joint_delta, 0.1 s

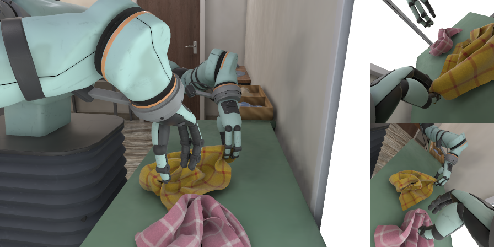R joints 21 79 -9 116 123 -77 -12, 418 -302 116, 0 1 -100, 43 90 1, 38, tips 13 14 104, 18 64 105, 4 64 105. L joints 62 16 -45 87 79 -85 18, 491 -90 55, 0 0 -100, -34 94 0, 0, tips 14 -35 103, 18 -47 104, 4 -47 104. Torso joints 225. Base. Camera 489 -668 297, -15 95 -29, 99 15 -1

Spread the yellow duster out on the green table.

R500500500500500500500499t500500500i500500500m500500500 L485523501537478492557500t501491496i499507497m500503499 B500500500
